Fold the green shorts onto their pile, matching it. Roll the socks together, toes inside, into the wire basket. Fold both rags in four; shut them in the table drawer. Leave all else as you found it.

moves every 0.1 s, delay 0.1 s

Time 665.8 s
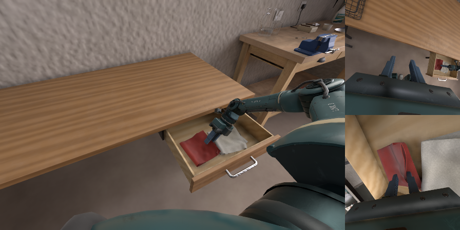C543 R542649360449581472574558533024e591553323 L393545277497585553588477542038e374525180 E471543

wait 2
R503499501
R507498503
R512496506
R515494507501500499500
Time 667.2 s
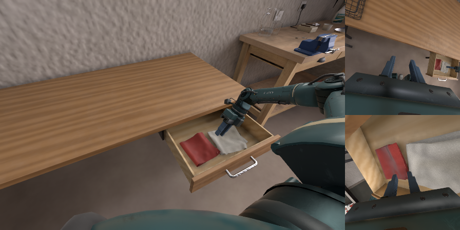C543 R555638366454585475576553538027e596548320 L393545277497585553588477542038e374525180 E471543

R503482498506496496500
R503482497507495496503
R503483497507495496500
R503483496506495496500
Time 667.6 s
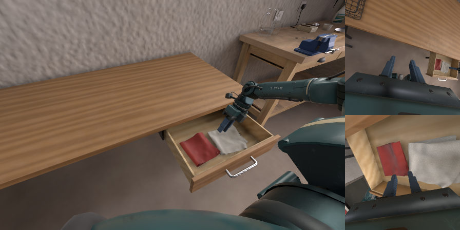C543 R556631365460590481577544547030e601543316 L393545277497585553588477542038e374525180 E471543

R504483496506495496500
R504483496506495496500
R504483495505496496500
R504483495505496497500
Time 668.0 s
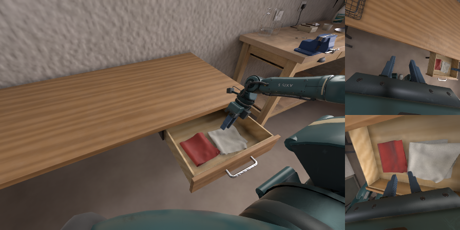C543 R558624364467593487575535556030e606540311 L393545277497585553588477542038e374525180 E471543

R504483495506496497500
R504483494506496496503
R504483494505496496500
R504484495505496497500
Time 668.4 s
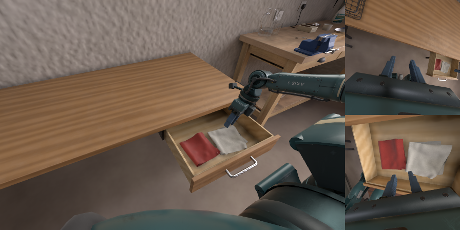C543 R559616361472596493573526563033e611539305 L393545277497585553588477542038e374525180 E471543

R503487495504497498500
R502491496503498498500
R502495498
hold
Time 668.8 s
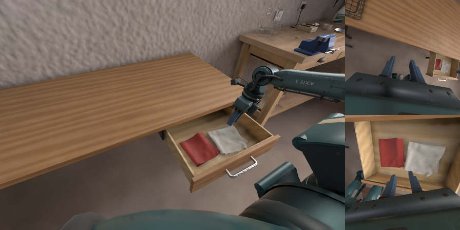C543 R560611359476597497572520567033e614539300 L393545277497585553588477542038e374525180 E471543

hold
hold
R502500503500497500500
R505501506501493499500
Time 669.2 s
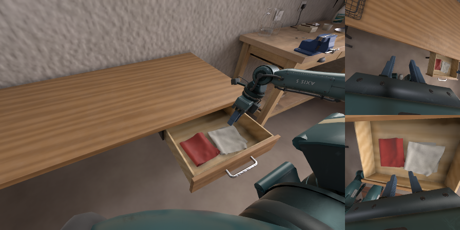C543 R561611360476597497571520567033e614539300 L393545277497585553588477542038e374525180 E471543

R508501509502489498500
R510501512503487498500
R511501513503486498500
R512502513503486498500
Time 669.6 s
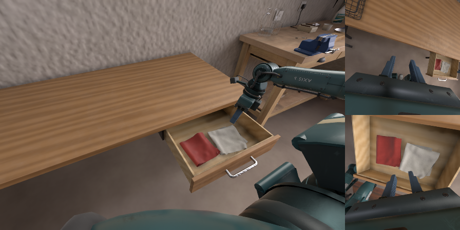C543 R564612364479598496560516578033e613539302 L393545277497585553588477542038e374525180 E471543

R511503512503486498500
R511503512503486498500
R510503512503485497500
R510503512503485497503
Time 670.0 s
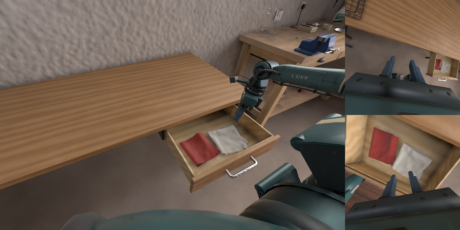C543 R569613369482598496543511590033e611539305 L393545277497585553588477542038e374525180 E471543

R510504512503486498500
R510504511503486498500
R508505511503486498500
R508505511503486497500
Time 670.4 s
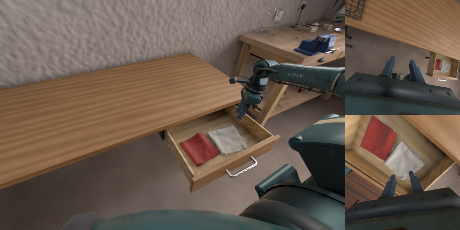C543 R573614374486599497523506597036e608539308 L393545277497585553588477542038e374525180 E471543

R508505511503486497500
R508506510503485498500
R508508510502485498500e493498508 Le500501500
R508511509502486497500
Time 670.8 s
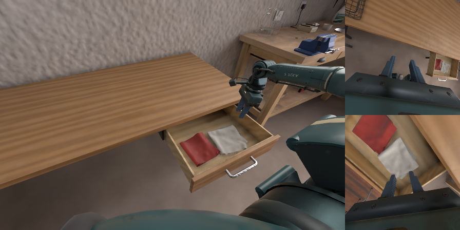C543 R576617378490599498502502600036e606540311 L393545277497585553588477542038e374525180 E471543

R507514510502486497500
R507520508501486497500
R507523508501486497500
R506525508501486497500
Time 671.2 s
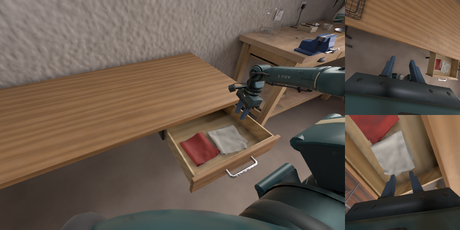C543 R579624382494600498481501598036e602540315 L393545277497585553588477542038e374525180 E471543

R505526509502485497500
R505526508502486497500
R504522506501489498500
R503516504501492499500
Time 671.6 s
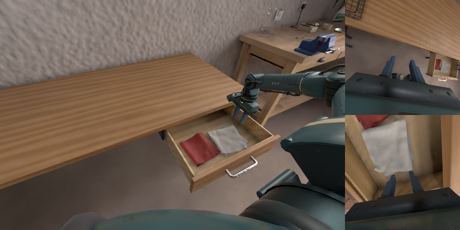C543 R582634385499600499461500592036e597543320 L393545277497585553588477542038e374525180 E471543

R501508503501496499500
R501503501
hold
hold
hold
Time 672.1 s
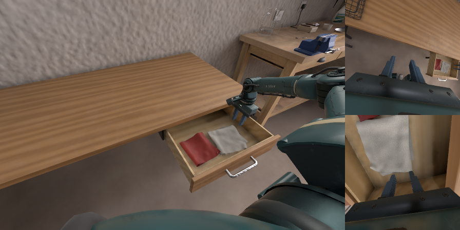C543 R582638386500600500456500590036e595545322 L393545277497585553588477542038e374525180 E471543

R500504501
R500509502500500500497
R499516503500501500500
R499520504500502500496
R499518504
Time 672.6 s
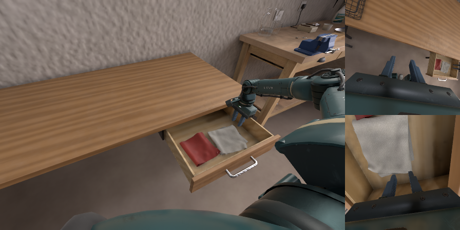C543 R582641387500600500457500590033e593547323 L393545277497585553588477542038e374525180 E471543

R500513503
R500507501
hold
R500500501
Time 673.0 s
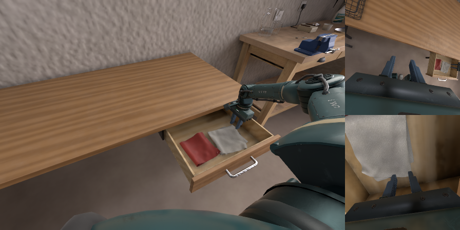C543 R582647388500600500458500591031e589551325 L393545277497585553588477542038e374525180 E471543

hold
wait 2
R500502500
R500505500
R500506500
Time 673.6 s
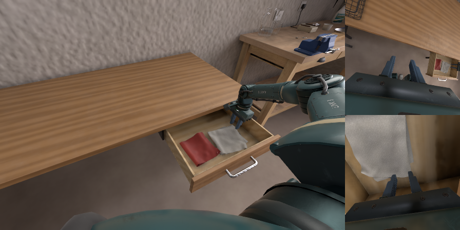C543 R582647388500600500458500591031e589551325 L393545277497585553588477542038e374525180 E471543

R501506500
R500506500
R500506500
R500505500
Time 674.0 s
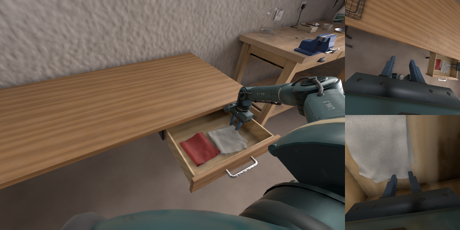C543 R582650388500600500458500591031e588553325 L393545277497585553588477542038e374525180 E471543

R500506500
R500506500
R500506500501501500500
R500505500
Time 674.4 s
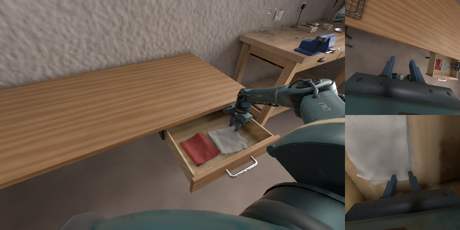C543 R582653388500600500458500591031e586555326 L393545277497585553588477542038e374525180 E471543

R500506500500500500500
R500506500
R500506500
R500506500
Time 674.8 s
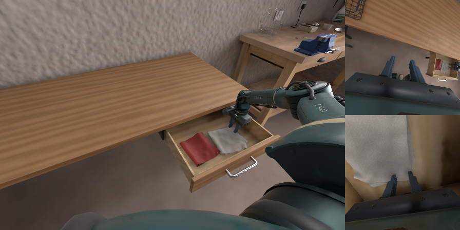C543 R582655388500600500458500591031e585556326 L393545277497585553588477542038e374525180 E471543

R500506500
R500500500
hold
hold
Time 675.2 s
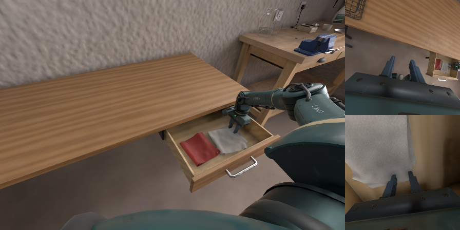C543 R582656388500600500458500591031e584557326 L393545277497585553588477542038e374525181 E471543

hold
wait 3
R500501500
R500502500500500500495
hold
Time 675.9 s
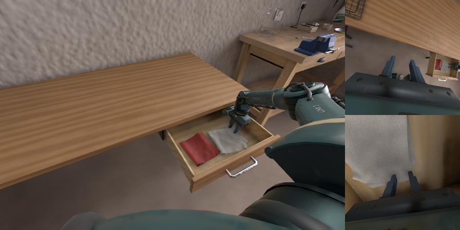C543 R582656388500600500458500591031e585557326 L393545277497585553588477542038e374525180 E471543

R499503500
hold
R500503500500500500496
hold
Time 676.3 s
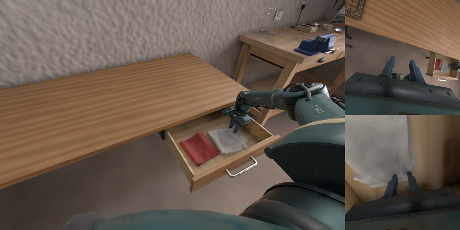C543 R582656388500600500458500591023e584558326 L393545277497585553588477542038e374525181 E471543

R499503500500500500496
hold
R499503500500500500495
hold
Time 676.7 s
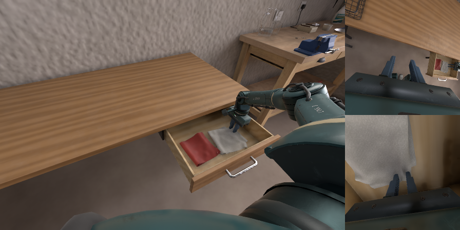C543 R582656388500600500459500591015e584558327 L393545277497585553588477542038e374525181 E471543

R500504500500500501496
R500503500
R500503500500500500497
hold
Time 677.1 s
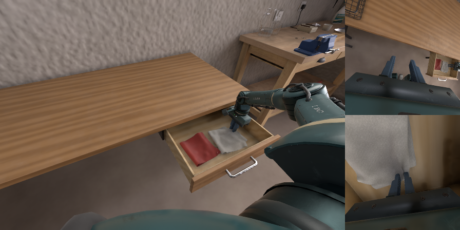C543 R582656388500600500459500591008e584558326 L393545277497585553588477542038e374525181 E471543

R499503500500499500497
hold
hold
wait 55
R499498499501500499500
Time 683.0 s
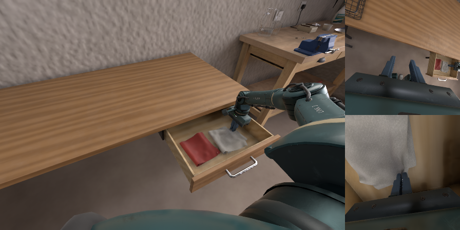C543 R582656388500600500458500591003e584558327 L393545277497585553588477542038e374525181 E471543

R499492498
R499483498501500498500
R499476498501500497500
R498474498502500497500
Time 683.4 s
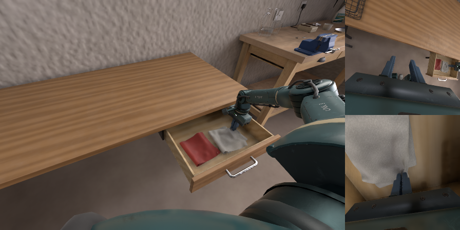C543 R582652387502600501458500591003e587554325 L393545277497585553588477542038e374525180 E471543

R499474497502500496500
R498474497503500494500
R498474497504500491500
R498475497504500490500
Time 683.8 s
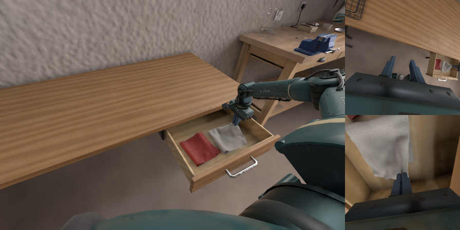C543 R581641386508600505458499591003e594546322 L393545277497585553588477542038e374525180 E471543

R499475497504500490500
R499475497504500491500
R498474497504500491500
R498474497504500490500
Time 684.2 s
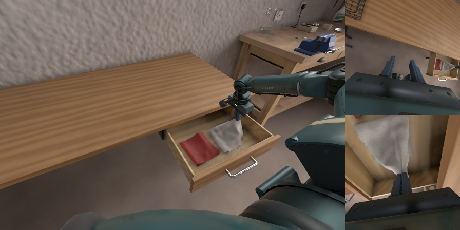C543 R580630385522597511458499591003e598541319 L393545277497585553588477542038e374525180 E471543

R498474496504500490500
R498474496504501490500
R498474497504501491500
R498475497503501492500e501493500
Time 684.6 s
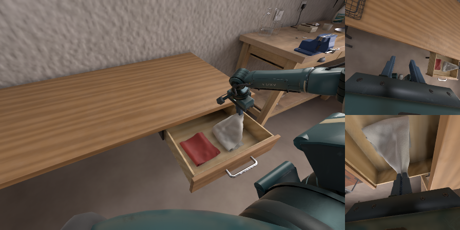C543 R579619384535592517458499591003e600539318 L393545277497585553588477542038e374525180 E471543

R498474497503501493500e502493499
R498474496502501494500e501493499 Le501499500
R498475496501502495500
R498474496501503497500
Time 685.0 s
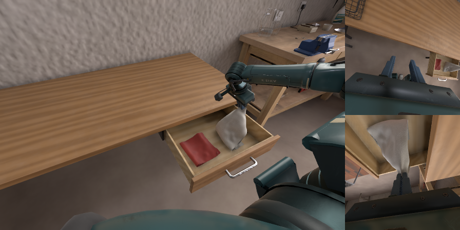C543 R579608383545587521459499591003e601536317 L393545277497585553588477542038e374525180 E471543

R498474497501503497500
R498474497501502497500
R498475497501502497500
R498474496501503497500
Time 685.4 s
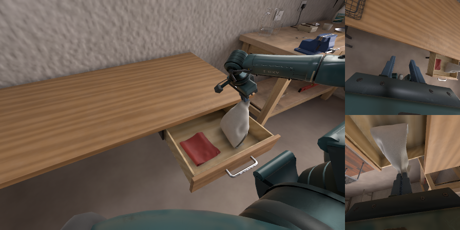C543 R577597381549585521462500593003e601534316 L393545277496585553588477542038e374524180 E471543

R498474496501503497500
R497474496501503497500
R498474497501503497500
R498474496501503497500
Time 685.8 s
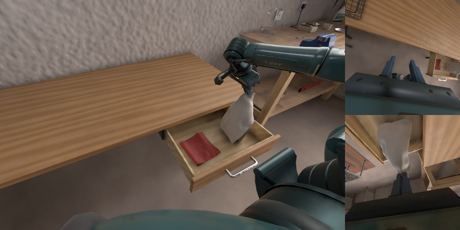C543 R577586380553582520466499594003e601533316 L393545277496585553588477542038e374524180 E471543

R497475496501504497500
R496478495500507500500
R495481495500511504500
R495482495501514506500
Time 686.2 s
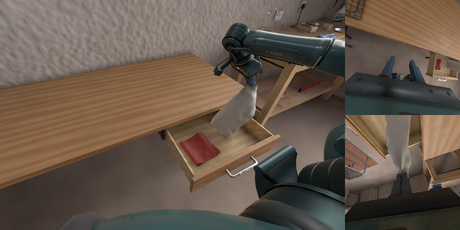C543 R575575378557580517472499596003e600530317 L393545277496585553588477542038e374524180 E471543

R495483495501514506500
R495483495500514506500
R495483494500514506500e496488502
R494484494501514506500e496481500
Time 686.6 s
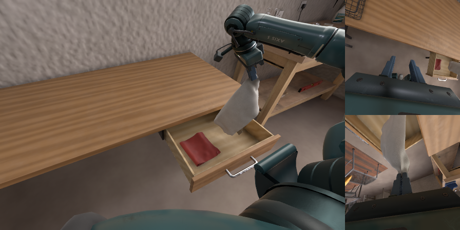C543 R573568376552585507492496600003e598528319 L393545277496585553588477542038e374524180 E471543

R494484495501514506500e496480499
R494485495500513506500e496484499
R494485495500513506500e497484498
R493486495501514506500e497486498
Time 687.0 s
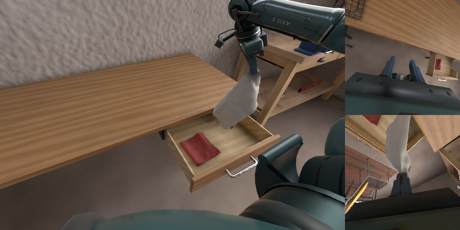C543 R571561374545589498512496599003e596521319 L393545277497585553588477542038e374524180 E471543

R492487495501514506500e497487498
R492489495500513506500e498490498
R492489495500513506500e499493498
R492490494500514506500e499494498
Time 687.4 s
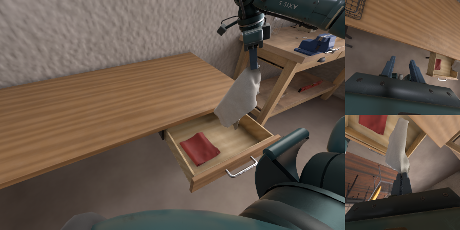C543 R568556372536593491532496595003e595516318 L393545277496585553588477542038e374524180 E471543

R491491495501514506500e499494498
R491493495501514505500e499494498
R491494495500514504500e498494499
R490494494498514502500e495492501
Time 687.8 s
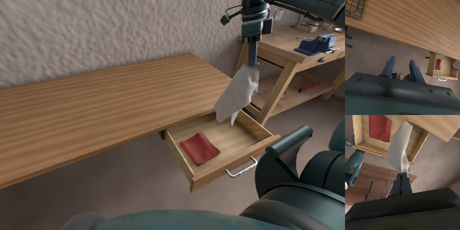C543 R564552369526596486551499586003e595513317 L393545277497585553588477542038e374524180 E471543

R489494494498515500500e493490502
R488494493498515499500e492489502
R489495494498514499500e492490501
R493497496
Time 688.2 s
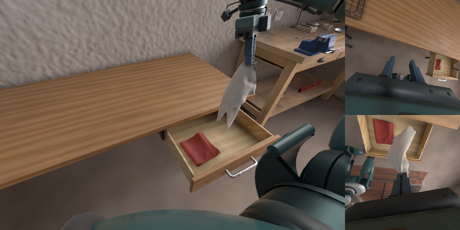C543 R560550367521595479568501573003e592510318 L393545277496585553588477542038e374525180 E471543

R497499499499503500500
hold
R500500500
hold
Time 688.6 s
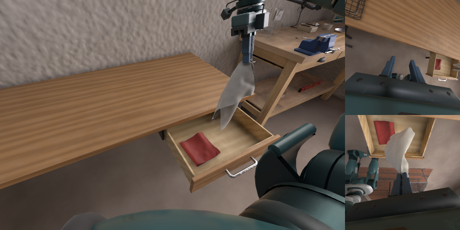C543 R558549366520595476574502568003e590508318 L393545277496585553588477542038e374524180 E471543

hold
hold
hold
hold
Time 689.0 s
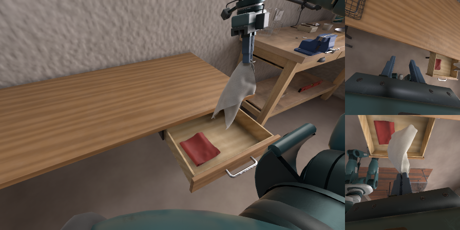C543 R558549366520595476574502568003e591508318 L393545277496585553588477542038e374524180 E471543

R495496498500506500500
R489493496499512500500e493491501
R485493494498515499500e490489502
R484494492497515499500e491491502
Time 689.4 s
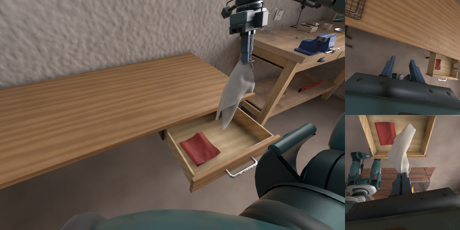C543 R555548365518595474579502561003e589506318 L393545277496585553588478542038e374524180 E471543

R483495492497515499500
R483495492498515499500
R482496492498515499500
R482496492498515500500
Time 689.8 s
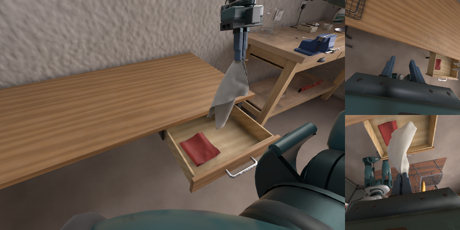C543 R548546362513594467590502543003e586504319 L393545277496585553588477542038e374525180 E471543

R481496492498515500500
R481497491498514499500
R481497491498514499500
R481497492498515500500
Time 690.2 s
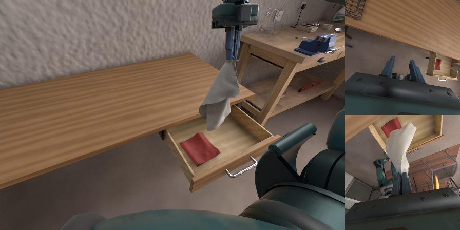C543 R540544358506593463597502522003e584502320 L393545277496585553588477542038e374525180 E471543

R481497493497515500500
R482498492497515499500
R482498492498515499500e498502502
R482498492498515499500
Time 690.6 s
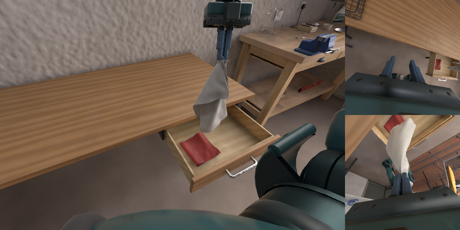C543 R533543355499591459600502501003e582501320 L393545277496585553588477542038e374525180 E471543

R482499493497515500500
R482499493497514501500
R482499492496513503500
R482498492495513505500
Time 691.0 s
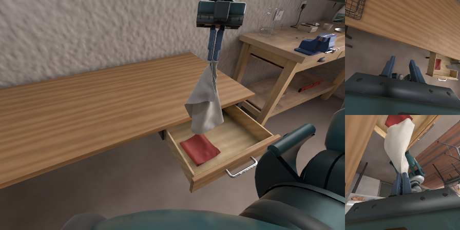C543 R525542352490590457598501479003e582501320 L393545277496585553588477542038e374524180 E471543

R482498493494513506500e506510503
R482499493494513506500e507511503
R482499493494513506500e507509501
R482498493494513506500e507509500
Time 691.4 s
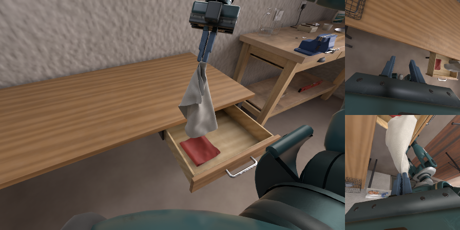C543 R517542349475585454592505461003e584505321 L393545277496585553588477542038e374524180 E471543

R481498493494512506500e507512501
R482499493494512506500
R482499493494513506500
R482498493494513506500
